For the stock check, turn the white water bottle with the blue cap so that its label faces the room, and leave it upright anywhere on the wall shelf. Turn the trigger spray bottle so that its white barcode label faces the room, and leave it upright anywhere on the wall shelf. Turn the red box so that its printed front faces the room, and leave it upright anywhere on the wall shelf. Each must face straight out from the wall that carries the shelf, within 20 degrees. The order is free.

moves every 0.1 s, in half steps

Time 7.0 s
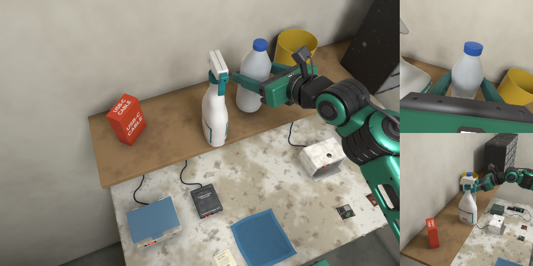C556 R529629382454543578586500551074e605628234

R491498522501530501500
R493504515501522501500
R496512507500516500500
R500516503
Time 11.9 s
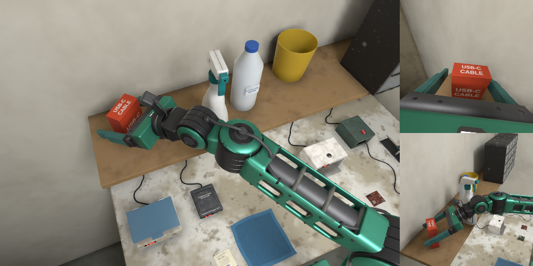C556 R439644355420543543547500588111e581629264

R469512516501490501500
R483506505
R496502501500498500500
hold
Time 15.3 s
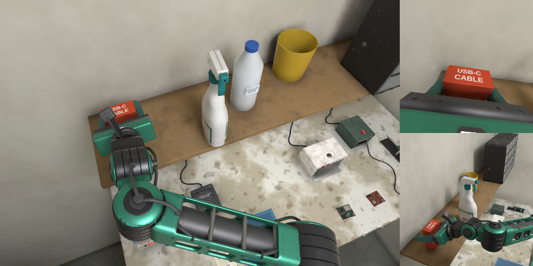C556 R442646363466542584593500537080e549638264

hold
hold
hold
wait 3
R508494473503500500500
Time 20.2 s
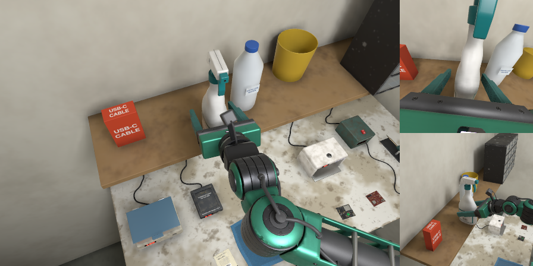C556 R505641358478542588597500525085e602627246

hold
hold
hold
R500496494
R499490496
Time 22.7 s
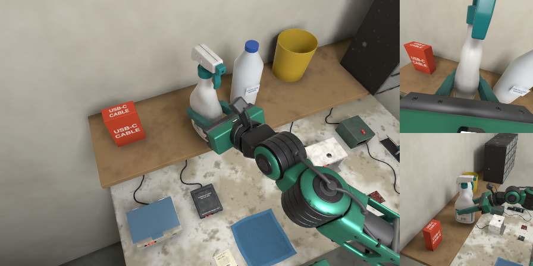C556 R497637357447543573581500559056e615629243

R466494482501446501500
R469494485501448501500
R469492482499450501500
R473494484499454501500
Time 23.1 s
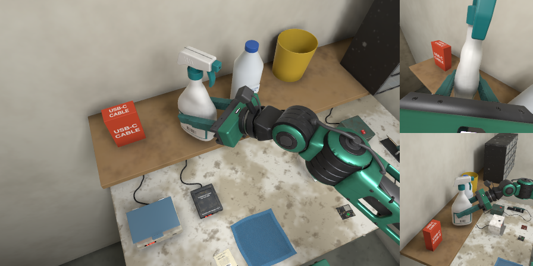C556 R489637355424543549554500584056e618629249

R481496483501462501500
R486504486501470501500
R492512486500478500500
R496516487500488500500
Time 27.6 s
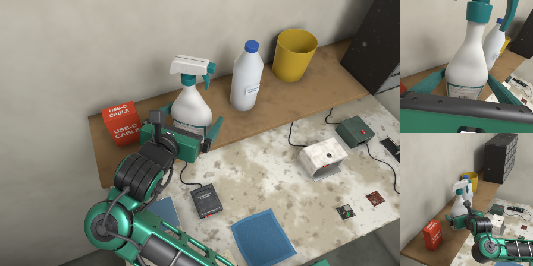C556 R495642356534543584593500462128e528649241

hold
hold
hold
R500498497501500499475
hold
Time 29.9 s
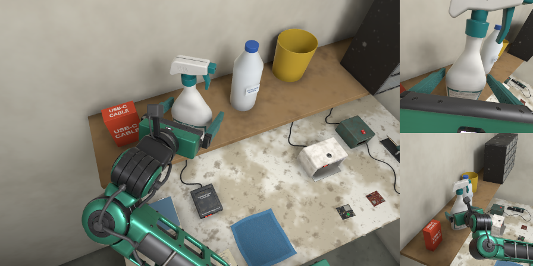C556 R495638357534542584593500462128e524652242

R502514496500496500500
R502518496500494500500
R500516494501494501500e528480498
R497512497e511492500
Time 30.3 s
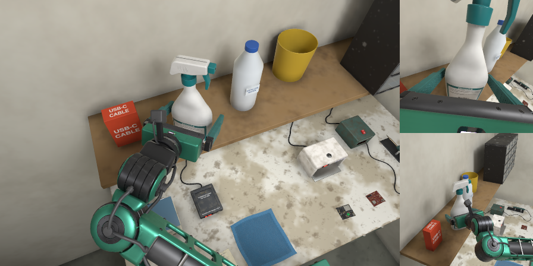C556 R495642357532542585594500465128e531647239

hold
R500500497
R502498496500500500475
R502498496
hold
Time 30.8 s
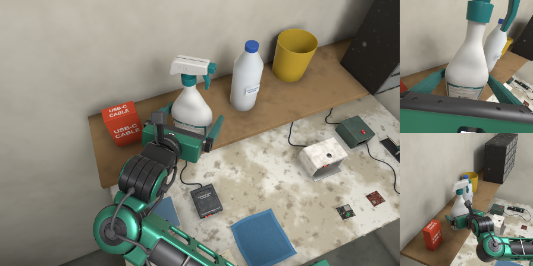C556 R495642357531542585594500465128e533646238

hold
hold
R502492496
R502484496
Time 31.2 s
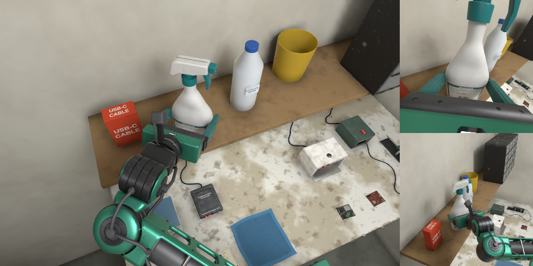C556 R495642357531542585594500465103e532647238

R502476496
R502474496e471518516
R502480496
hold
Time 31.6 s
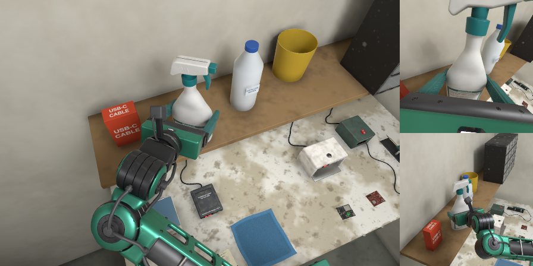C556 R495638356531542585594500465103e529649238

hold
hold
R500496497500500500525
hold
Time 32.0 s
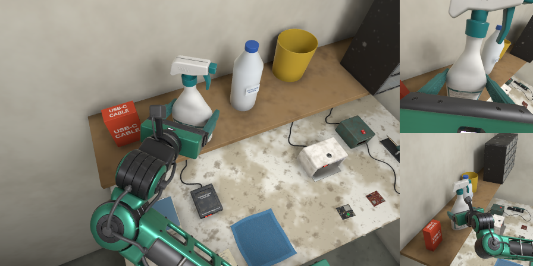C556 R495638357531542585594500465103e529649238

R502498496
hold
hold
R502510496500498500500
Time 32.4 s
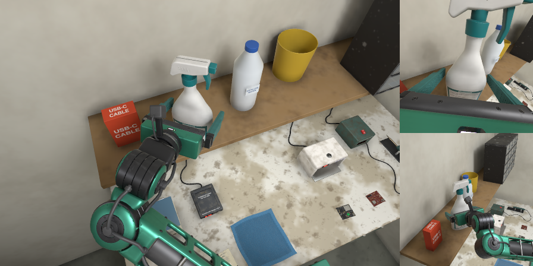C556 R495638357531542585594500465128e529649238

R502526496500496500475e521486496
R502524496
R499512493
hold
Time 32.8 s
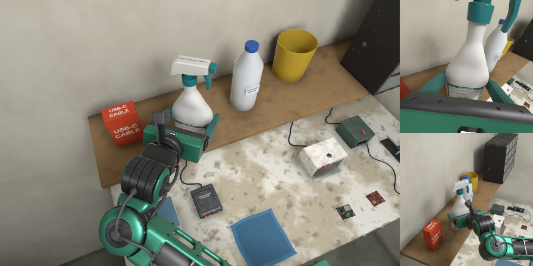C556 R495642356530542586594500467103e534646234

hold
R502494496
R502486496
R502476496e478514515
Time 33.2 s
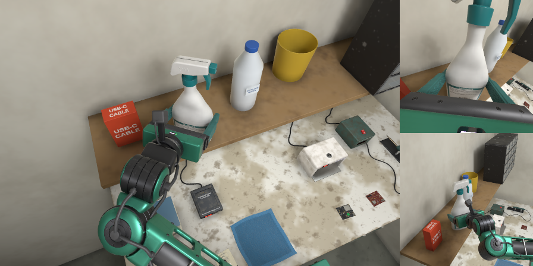C556 R495641356530543585594500467103e533646235

R502472496e474516514
R500480494
R502490496
hold
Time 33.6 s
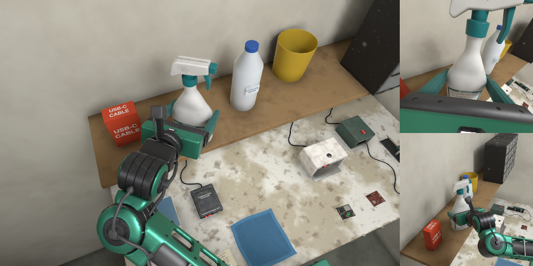C556 R495638356530543585594500467103e531648234

hold
R502506496501500499508
R502514496
R502520496
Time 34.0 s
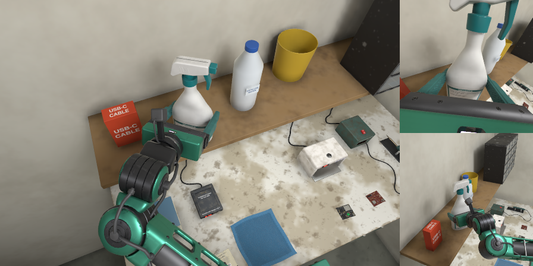C556 R495640356530542586594500467103e532648233

R502518496
R502512496
hold
hold
R502498496500500500495
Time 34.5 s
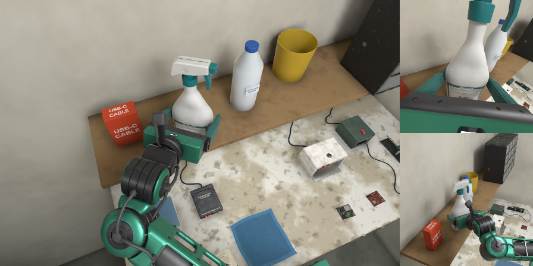C556 R495642356530542586594500467111e534646233

hold
hold
hold
R500496497500500500495
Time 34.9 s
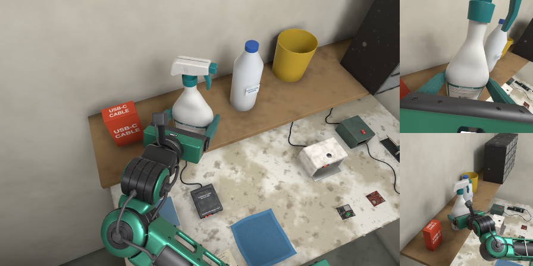C556 R495643356530542586594500467103e534646233

hold
R502496496501500501495
hold
R502496496
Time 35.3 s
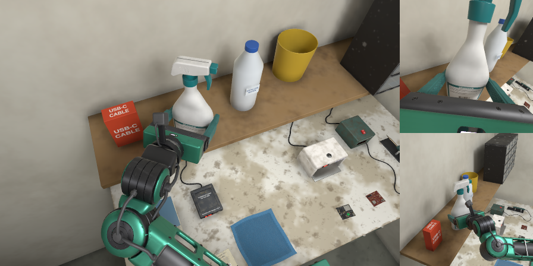C556 R495642356530542586594500467103e534646233

R502490496
R502480496
R502472496
R502472496500498500500
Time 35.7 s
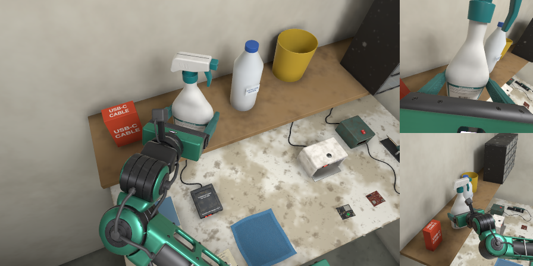C556 R495640357530542585594500467103e533647233

R500478494
hold
R500492494
hold
hold
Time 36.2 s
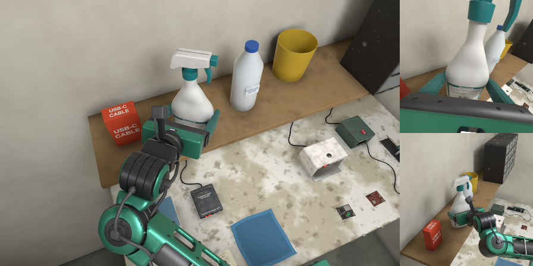C556 R495638356529542586595500468103e532647234

hold
R496494501500492500500
R489494508500482500500
R483494514500474500500
R474494516500466500500
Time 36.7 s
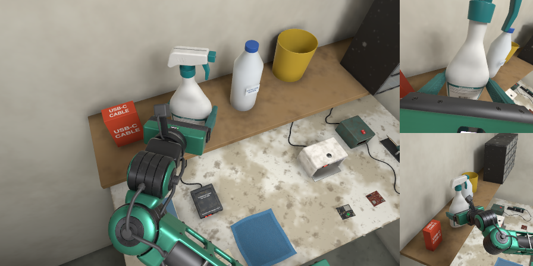C556 R493638359521542588597500477103e541642234

R467494521500458500500
R466494522501454501500
R464496520500454503500
R466494516500458503500
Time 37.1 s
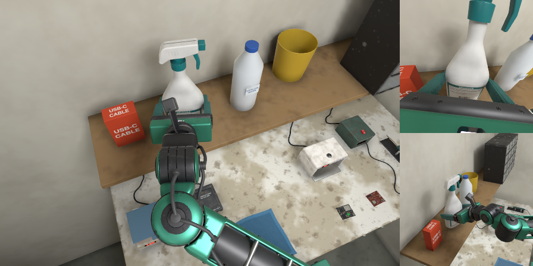C556 R486638365494542590600499507103e563632241

R470494512500462503500
R476496507501468501500
R486502503500476500500
R490510498500484500500
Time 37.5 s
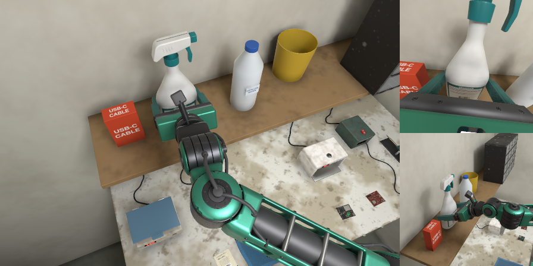C556 R481639368474542587596499529103e578628249

R496514496
R500518494501496501525
R502510493
hold
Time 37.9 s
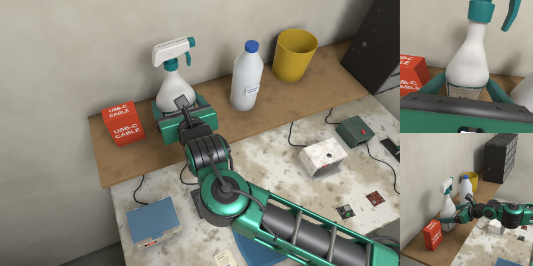C556 R480642369470542586594500533103e582628251

hold
hold
hold
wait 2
R506490475
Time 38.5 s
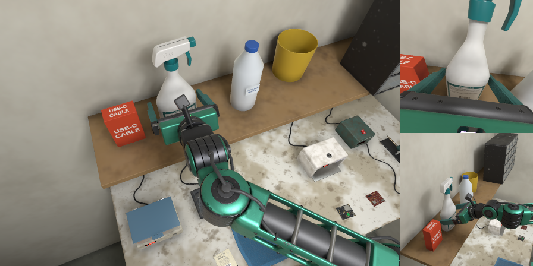C556 R480643368470542586595500533128e582628251

R514482456500498500500
R518476444
R520474442
R520470431
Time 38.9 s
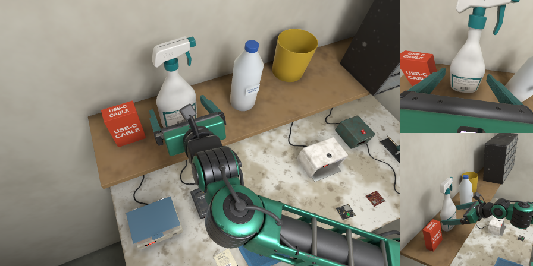C556 R483638358469542585594500534128e588627254

R526466426
R527464421500502500500
R527466424
R523472434
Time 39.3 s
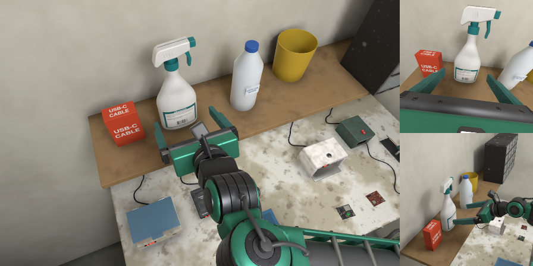C556 R489632343469542585594500534128e593627255

R517478451
R509486469500502500500
hold
hold
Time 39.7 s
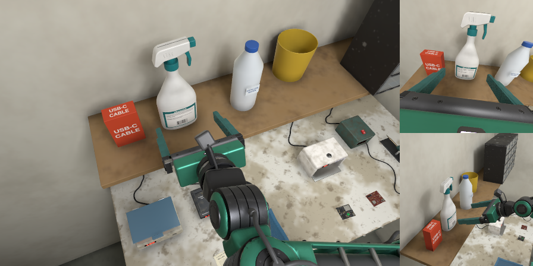C556 R491630338470542585594500533128e593627255

hold
hold
hold
hold
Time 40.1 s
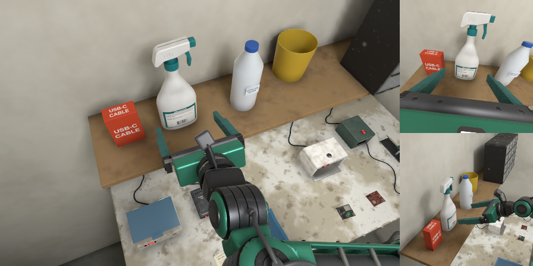C556 R491630338470542586594500533128e593627255

hold
hold
hold
hold
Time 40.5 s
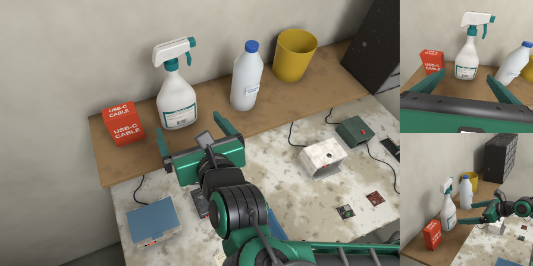C556 R491630338470542586594500533128e593627255

done
